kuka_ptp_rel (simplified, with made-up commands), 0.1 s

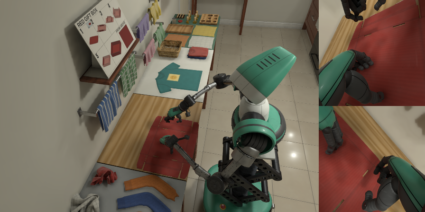R joints 53 46 -62 116 32 -71 51, 500 -105 64, 4 0 -100, 98 22 4, 27, tips 16 17 107, 16 76 108, 6 44 74, -10 40 66, -21 39 60. L joints 32 27 -32 100 53 -72 -25, 493 73 17, 0 0 -100, -51 86 0, 70, tips 15 -4 124, 21 -89 125, 4 -89 124, -12 -92 122, -28 -93 108. Torso joints 254. Base. Camera 262 1020 1303, 21 -70 -68, -97 -23 -6

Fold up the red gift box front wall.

R: PTP_REL {A1 -2.29, A2 2.20, A3 -0.94, A4 4.24, A5 -4.62, A6 1.01, A7 2.87}
R: GRIP(27.2)
L: PTP_REL {A1 0.04, A2 0.01, A3 0.01, A4 0.06, A5 0.00, A6 -0.06, A7 0.04}
